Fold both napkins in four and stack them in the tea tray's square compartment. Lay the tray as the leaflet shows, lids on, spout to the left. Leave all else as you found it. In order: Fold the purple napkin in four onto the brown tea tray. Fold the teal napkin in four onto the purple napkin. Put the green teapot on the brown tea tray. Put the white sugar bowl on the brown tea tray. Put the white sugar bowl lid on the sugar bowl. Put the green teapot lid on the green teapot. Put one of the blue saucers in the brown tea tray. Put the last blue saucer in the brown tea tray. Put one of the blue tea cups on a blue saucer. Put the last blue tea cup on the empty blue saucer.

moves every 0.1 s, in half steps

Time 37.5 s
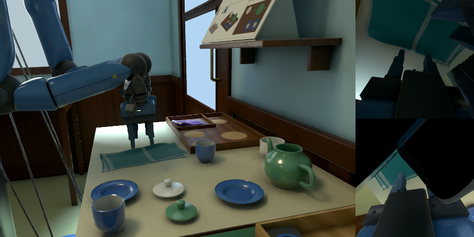C514 R473568447503599511598495518045e398520411 L469568470498600493421494439045e397517507

R523506485507466508500 L486506489511532496500
R516512490505470507500 L490514493508528497500
R507518495504478506500 L495520496505522498500
R502516496503486504500 L498514499505512498500
L500504500503504499500
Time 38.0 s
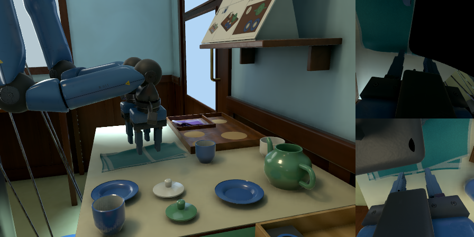C514 R477572444493598516591500541045e404520413 L467572468499600501409500459045e397517505

L500500500
hold
hold
R499512502500502500500 L501512498500502500500
R497528501500506500500 L502528496500506500500
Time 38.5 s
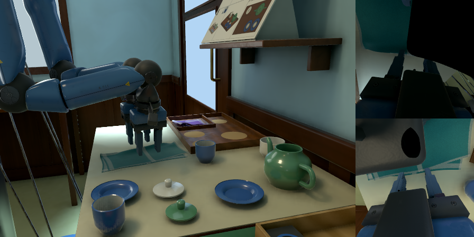C514 R477573444493599516591500541045e404520413 L467573468499600501408500460045e397517505

R497534501500506500500 L504536495500506500500
R498532499 L504536497
R500520500500502500500 L501524498
R500508500
hold
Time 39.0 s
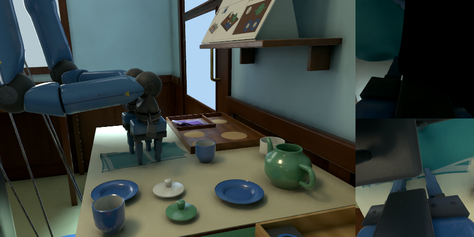C514 R476580444493598516593500537045e404520413 L467580467499600501407500462045e398517505

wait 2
R500502500 L500502500
R499504502 L500504500500502500500
R498504504
R497504505500502500490 L500504500500502500490
R497504507500500500490 L500504500500500500490
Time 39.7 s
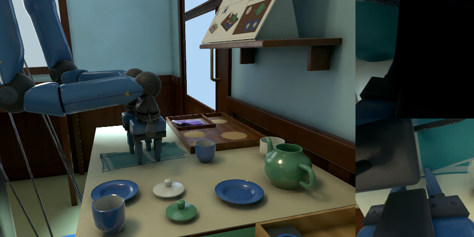C514 R476580445494599516593500537045e404520413 L467580467500600501407500463045e397517505

R497506507500498500490 L499504502500498500490
R498506504502500501500 L499504502500500500500
R499506502502502501490
L500506500500500500490
R500506500501500498490 L500506500500500500490
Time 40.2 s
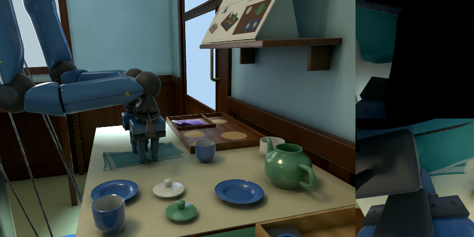C514 R476580446493599516593500537025e404520413 L467580467500600500407500463026e397517505

R500506500501500498490 L500506500499500502490
R500506500500500500490 L500506500499500502490
R502506501500500500490 L500506500500500500490
R502506501500500500492
R500506500502500501495
